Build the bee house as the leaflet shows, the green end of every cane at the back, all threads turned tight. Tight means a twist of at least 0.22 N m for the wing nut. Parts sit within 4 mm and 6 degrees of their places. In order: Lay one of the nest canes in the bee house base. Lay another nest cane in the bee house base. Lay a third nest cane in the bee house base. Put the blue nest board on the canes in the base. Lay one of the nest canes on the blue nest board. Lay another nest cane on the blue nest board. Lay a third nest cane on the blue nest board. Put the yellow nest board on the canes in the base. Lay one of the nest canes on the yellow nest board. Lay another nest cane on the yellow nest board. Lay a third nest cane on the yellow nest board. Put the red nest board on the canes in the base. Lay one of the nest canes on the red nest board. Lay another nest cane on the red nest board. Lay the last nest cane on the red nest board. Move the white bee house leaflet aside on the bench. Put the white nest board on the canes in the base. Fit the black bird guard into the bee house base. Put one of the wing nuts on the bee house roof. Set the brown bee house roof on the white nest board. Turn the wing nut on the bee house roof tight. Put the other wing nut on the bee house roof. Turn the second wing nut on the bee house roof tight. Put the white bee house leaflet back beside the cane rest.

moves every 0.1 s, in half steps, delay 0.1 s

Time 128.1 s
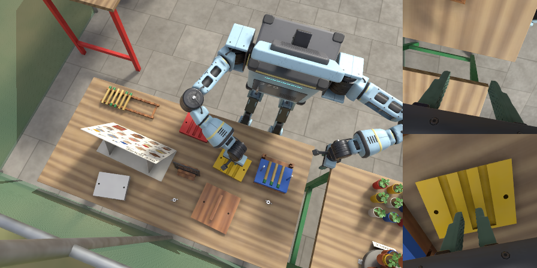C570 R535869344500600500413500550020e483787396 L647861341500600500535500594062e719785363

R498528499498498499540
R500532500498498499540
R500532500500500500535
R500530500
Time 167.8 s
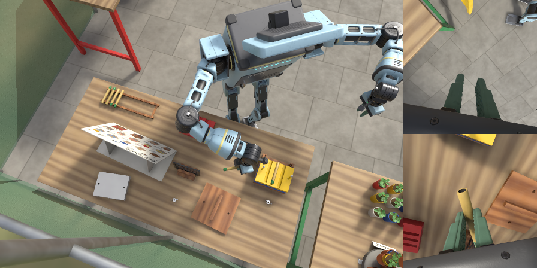C570 R541841331484599497522500402014e481777367 L692833397500600500473500596020e714779471

R605474498501448498500e582484482
R607484494500446500500e589488486
R609492491498444499500e591496490
R609502491497444501500
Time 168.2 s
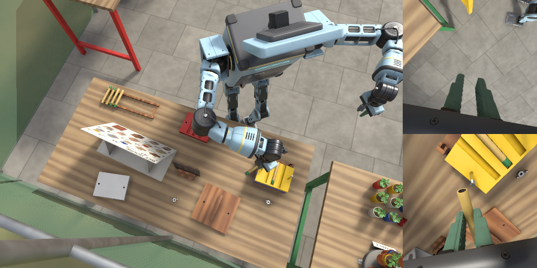C570 R564835331487599492558501419014e500774363 L692833397500600500473500596020e714780471

R608510488497444501500
R607516486497444501500
R598528487496450502500
R562554492496468500500
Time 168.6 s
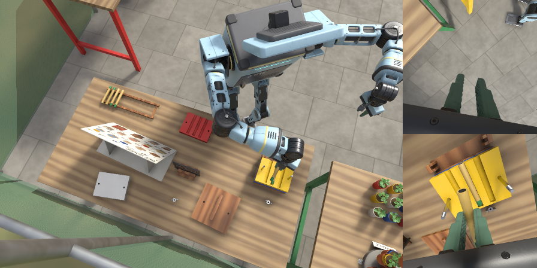C570 R591838329491598485589501455014e526778364 L692833397500600500473500596020e714779471

R525574496498486499500
R502564497
R498542499
R500520500
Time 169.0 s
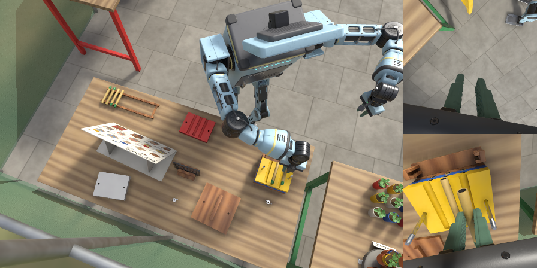C570 R597851328493598483593500464014e530785364 L692833397500600500473500596020e714779471

hold
hold
hold
hold
hold
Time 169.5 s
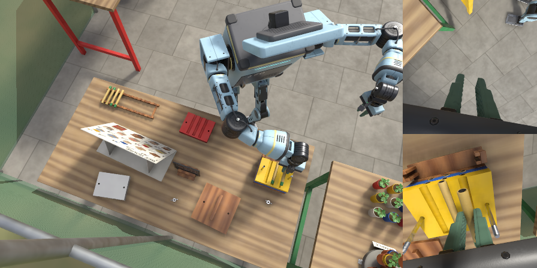C570 R597853328493598483593500464014e530785364 L692833397500600500473500596020e714779471

R499510502
R497524501
R497538501497500501500
R500544500
